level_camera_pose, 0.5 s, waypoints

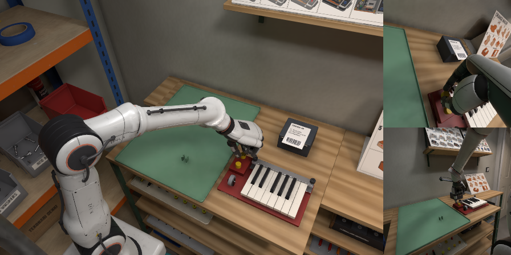R 117 852 687, -3 100 1, 97 3 22, 3, tips 16 50 176, 23 84 177, 9 64 89, -14 61 79, -31 59 72. Base. Camera 1801, -6 71 70, 100 9 0
R529713422497600501597503522003t500500500i500500500m500500500r500500500l500500500 B500500500

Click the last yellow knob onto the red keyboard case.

R530714422497600502597503522000t506519494i503482494m500499500r500500499l501500500
